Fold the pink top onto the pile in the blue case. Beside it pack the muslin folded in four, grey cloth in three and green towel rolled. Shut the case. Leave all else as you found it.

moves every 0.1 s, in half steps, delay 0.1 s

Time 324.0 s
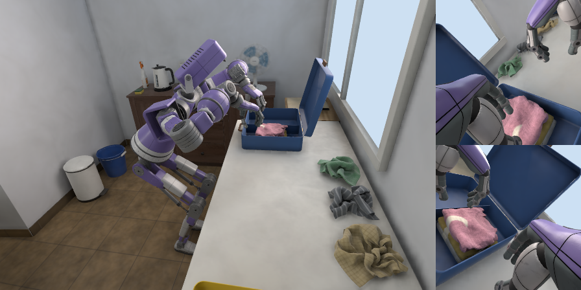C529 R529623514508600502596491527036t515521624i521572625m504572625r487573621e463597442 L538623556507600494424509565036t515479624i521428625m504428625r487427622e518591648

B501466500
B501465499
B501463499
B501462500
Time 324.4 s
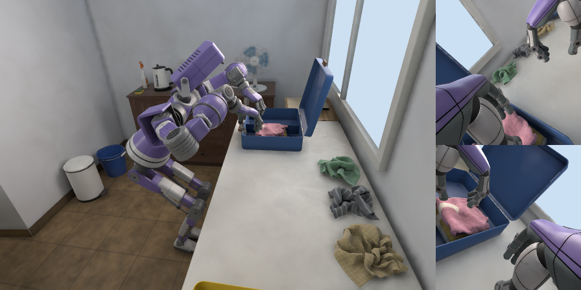C529 R525623500508600502596491526036t515521624i521572625m504572625r487573621e459597428 L535623542507600494424509565036t515479624i521428625m504428625r487427622e515591633

B501461500
B501460500
B501460500
B501459500
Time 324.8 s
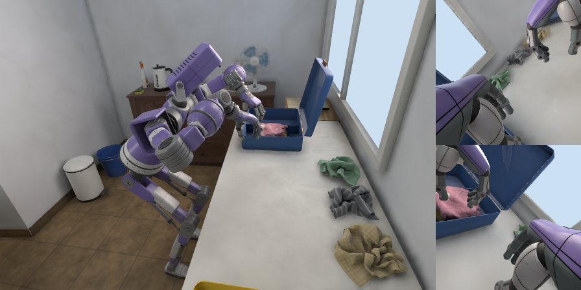C529 R522623486509600502596491526036t515521624i521572625m504572625r487573621e457597416 L532623527507600494424509565036t515479624i521428625m504428625r487427622e512591621

B501459500
B501459500
B501459500
B501458500
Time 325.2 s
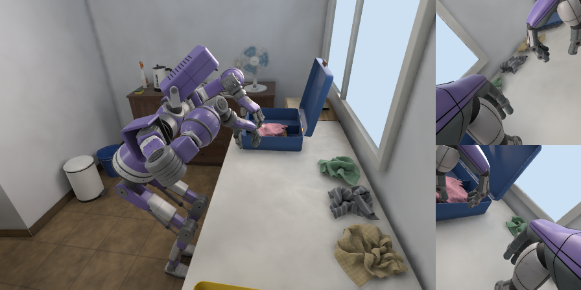C529 R518623467509600502596491526036t515521624i521572625m504572625r487573621e452597394 L528623508507600494424509565036t515479624i521428625m504428625r487427622e508591600

B501459500
B501459499
B501459499
B501459500
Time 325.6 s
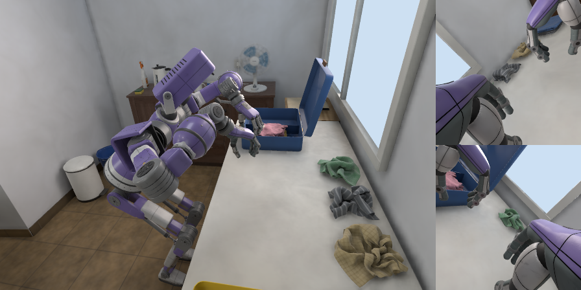C529 R515623450509600502596491526036t515521624i521572625m504572625r487573621e449597378 L524623491507600494424509565036t515479624i521428625m504428625r487427622e505591583

B501460500
B501462500
B501463500
B501464500
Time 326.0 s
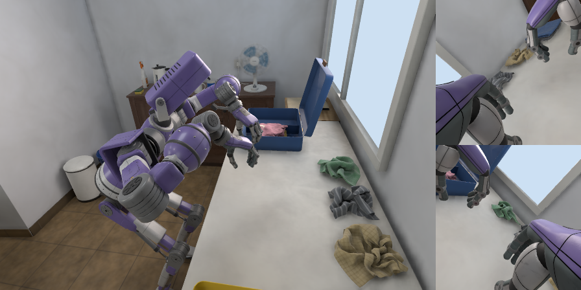C529 R511623433509600502596491526036t515521624i521572625m504572625r487573621e445597362 L521623475507600494424509565036t515479624i521428625m504428625r487427622e501591567

B501465500
B501467500
B501469500
B500470500
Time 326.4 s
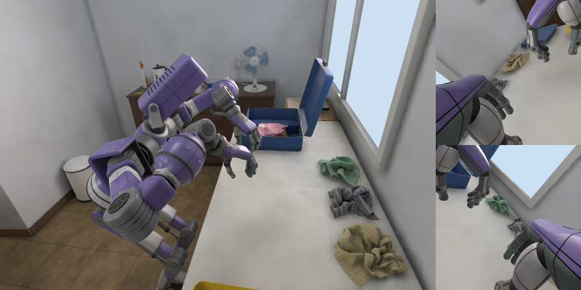C529 R508623419509600502596491526036t515521624i521572625m504572625r487573621e442597348 L518623461507600494424509565036t515479624i521428625m504428625r487427622e498591553

B500472500
B501474500
B501476500
B501479500
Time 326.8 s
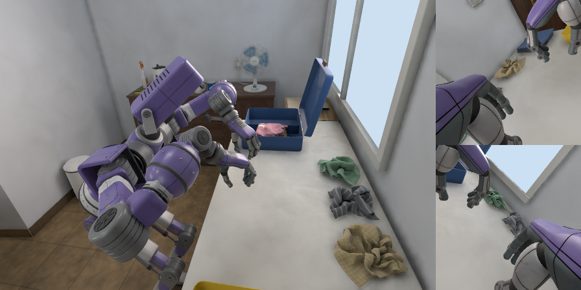C529 R506623408509600502596491526036t515521624i521572625m504572625r487573621e440597337 L515623449507600494424509565036t515479624i521428625m504428625r487427622e496590542

B500481500
R499500502 L499498502500502500500 B500483500
B500485500
L502500501 B501488499
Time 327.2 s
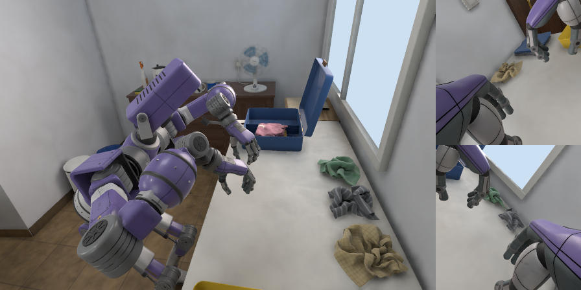C529 R504623400509600502596491526036t515521624i521572625m504572625r487573621e438597330 L513623442507600495425509565036t515479624i521428625m504428625r487427622e494591535

B501490499
B500493500
B500495501
hold
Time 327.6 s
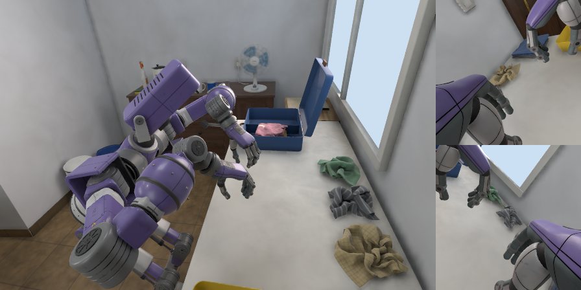C529 R503623397508600502596491526036t515521624i521572625m504572625r487573621e438597327 L513623438507600495425509566036t515479624i521428625m504428625r487427622e494591532

hold
hold
hold
hold
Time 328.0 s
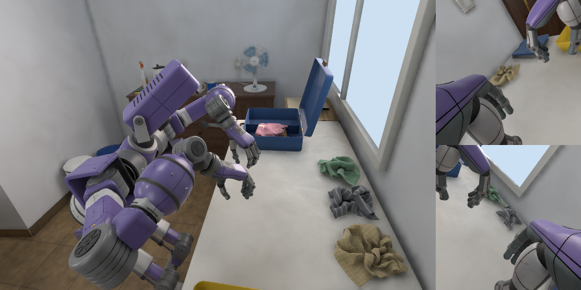C529 R503623397509600502596491526036t515521624i521572625m504572625r487573621e438597327 L513623438507600494425509565036t515479624i521428625m504428625r487427622e494591532

hold
hold
B502500500
B505499501
B508498501
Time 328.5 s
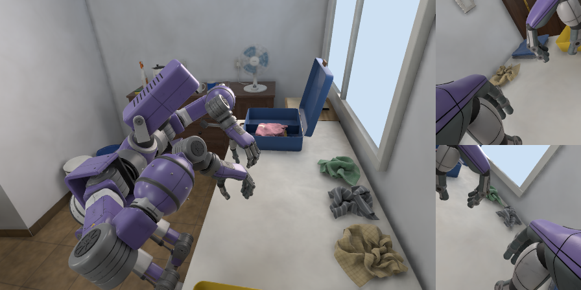C529 R504623396509600502596491526036t515521624i521572625m504572625r487573621e439597326 L514623438507600494425509565036t515479624i521428625m504428625r487427622e494591531

B510498501
B512498502
B513497502
B514497502
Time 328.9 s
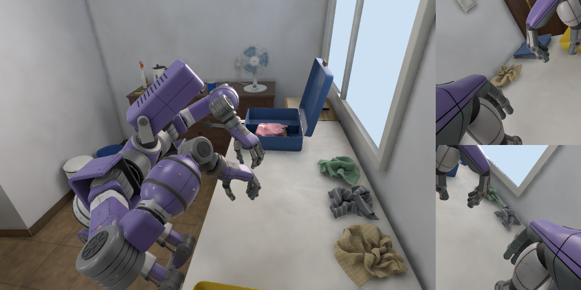C529 R509623395509600502596491527036t515521624i521572625m504572625r487573621e444597324 L518623436507600494425509565036t515479624i521428625m504428625r487427622e498591530

B515497502
B516497503
B515497502
B513497502
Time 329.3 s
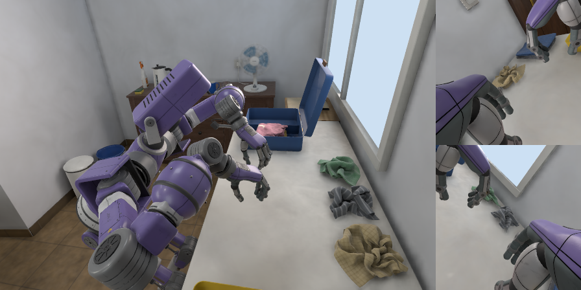C529 R515623393508600502596491527036t515521624i521572625m504572625r487573621e450597322 L524623434507600494424509565036t515479624i521428625m504428625r487427622e504591528

B512498502
B510498502
B508498501
B505499500
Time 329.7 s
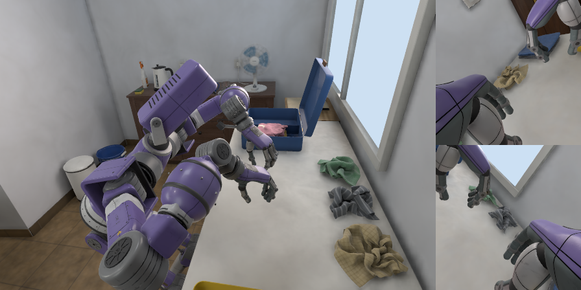C529 R520623392508600502596491528036t515521624i521572625m504572625r487573621e455597320 L528623433507600494424509564036t515479624i521428625m504428625r487427622e507591526

hold
hold
hold
hold
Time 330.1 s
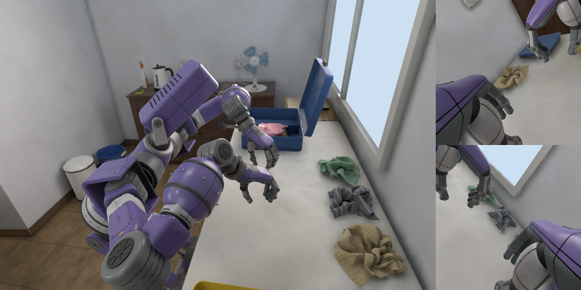C529 R520623391509600502596491528036t515521624i521572625m504572625r487573621e455597320 L529623433507600495424509564036t515479624i521428625m504428625r487427622e508591526

hold
hold
R519506485t500498500i500502500m500502500r500502500 L519506491t500502500i500498500m500498500r500498500
R541512471499502502500 L542512480502502501500
R560520456499504504500m500502500 L562520469501504503500t500501500
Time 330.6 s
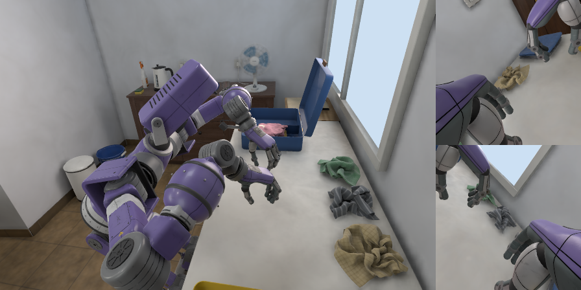C529 R523624388508600502596492527039t515520624i521574625m504573625r487574621e456599320 L533624431506600495424508565039t515480624i521426625m504426625r487426622e509592524

R570522449499506504500 L570522465501504503500
R574522445 L573524466501502503500
R574524444499504502500e519510506 L576524463502502501500e524510457
R573524447499504502500e522506511 L574524464502502501500e521504454
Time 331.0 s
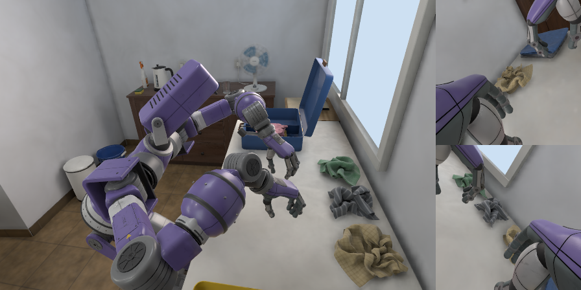C529 R538629378505600501597495524040t515519624i521574625m504574625r487575621e459602321 L548629424504600496425505566040t515481624i521426625m504426625r487425622e515595516

R574524445499506502500e524506512 L575522463502504501500
R573524447499506502500 L574524464501504503500
R574520445499506502500 L574522464501502503500
R574524445 L574522464502502501500
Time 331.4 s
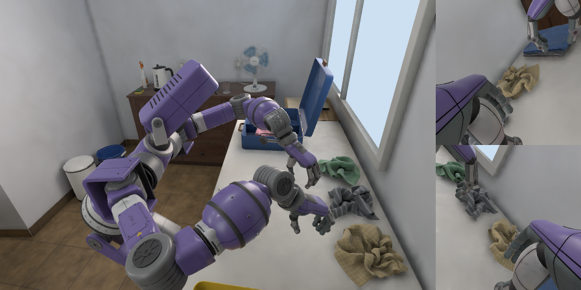C529 R554634366503600501598497521040t515519624i521574625m504574625r487575621e465604325 L563634416501600498427502568040t515481624i521426625m504426625r487425622e519597504

R574522445497504501500 L575522463502502501500
R574524445497506501500 L576522463502502501500
R570522449499506502500 L573522466502502501500
R560518456499504502500 L561518471500502500500
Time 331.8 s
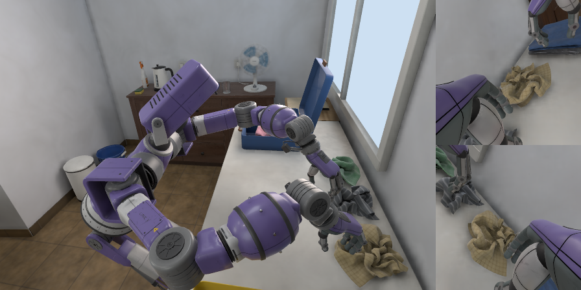C529 R569639355500600501598499517040t515519624i521574625m504574625r487575621e475606331 L579639409500600500428500570040t515481624i521426625m504426625r487425622e522601489

R545512470 L545514476500502500500
R524506484498502499500 L525506487
hold
hold
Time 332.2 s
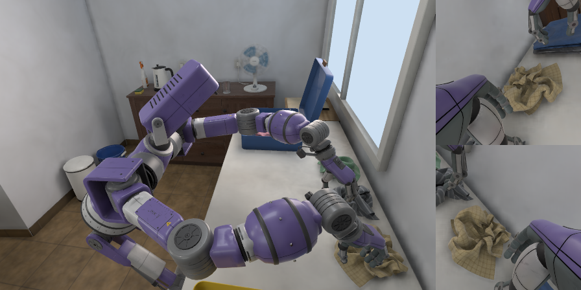C529 R575641350500600500599500516040t515519624i521574625m504574625r487575621e479607335 L585641406500600500429500570040t515481624i521426625m504426625r487425622e523603481

hold
R506500502500494500500t500501500i500499500r500499500
R510502503501490498500m500499500
R511506504501484498500
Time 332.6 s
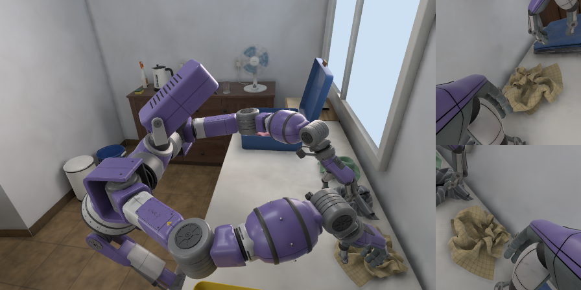C529 R576641351500600500598500520039t515520624i521573625m504574625r487574621e480607336 L585641406500600500429500570040t515481624i521426625m504426625r487425622e523603482

R511510504500482500500e514500515
R513516506500480500500 Le500494500
R513520504500480500500
R511526504500482500500
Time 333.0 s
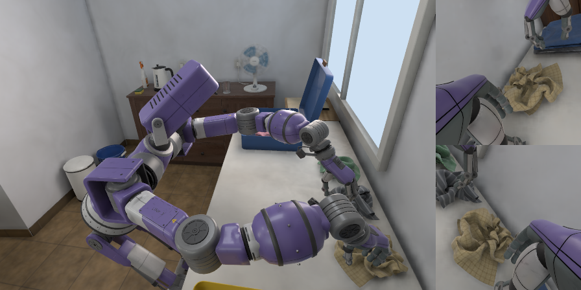C529 R578644352500600500594500533038t515520624i521573625m504573625r487574621e484608340 L585641406500600500429500570040t515481624i521426625m504426625r487425622e523602482

R511528504501482498500
R509528505501480498500
R510532503500480500500
R510532503500482500500
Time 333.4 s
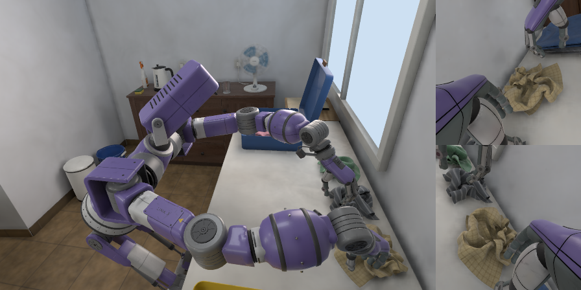C529 R580649353501600501589499545038t515520624i521573625m504573625r487574621e486610343 L585641406500600500429500570040t515481624i521426625m504426625r487425622e523602482

R510538503500482500500
R508544502
R509550505
R506546502
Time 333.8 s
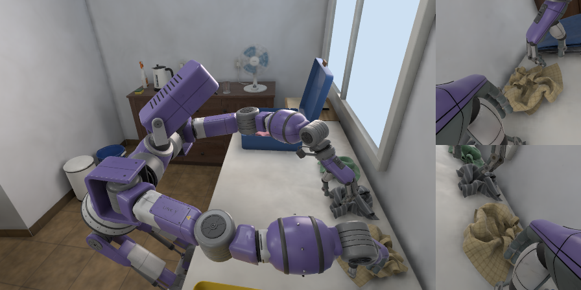C529 R582659353501600501585499553038t515520624i521573625m504573625r487574621e491615350 L585641406500600500429500570040t515481624i521426625m504426625r487425622e523602482

R504534501
R502518501
hold
hold
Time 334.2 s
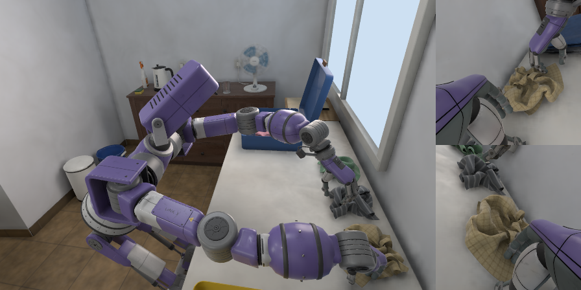C529 R583664354501600501585499553038t515520624i521573625m504573625r487574621e491617351 L585641406500600500429500570040t515481624i521426625m504426625r487425622e523602482

R500500500
R500502500
R500504500
R500506500
R500506500
R500506500
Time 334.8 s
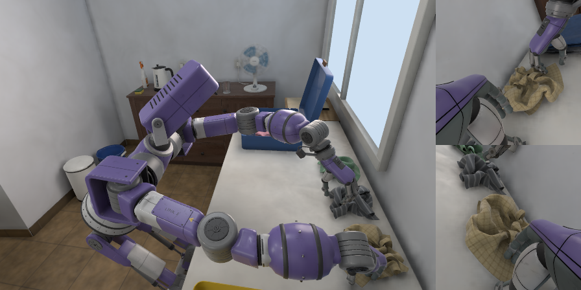C529 R583664354501600501585499553038t515520624i521573625m504573625r487574621e491617351 L585641406500600500429500570040t515481624i521426625m504426625r487425622e523602482

R500506500
R500506500
hold
hold
Rt500504500i500495500m500496500r500496500
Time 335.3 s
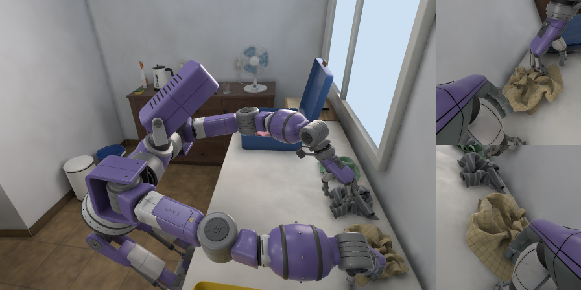C529 R583665354501600501585499553038t515520624i521573625m504573625r487574621e491618351 L585641406500600500429500570040t515481624i521426625m504426625r487425622e523602482

Rt500505500m500495500r500495500
Ri500495500m500495500r500495500
Rt500505500i500495500m500495500r500495500
Rt500505500i500495500m500495500r500495500
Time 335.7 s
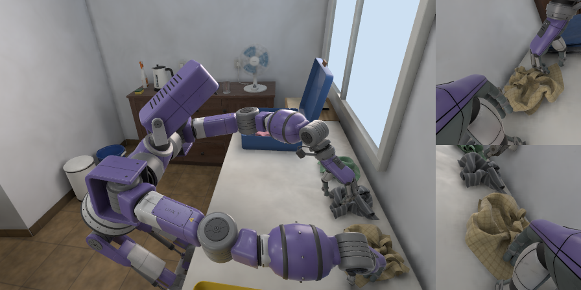C529 R583665354501600501585499553030t515523625i521568625m504568625r487568621e491618351 L585641406500600500429500570040t515481624i521426625m504426625r487425622e523602482

Rt500505500i500495500m500495500r500495500
Rt500506500i500495500m500495500r500495500
Rt500506500i500495500m500495500r500495500
R502506501t500507500i500494500m500495500r500495500
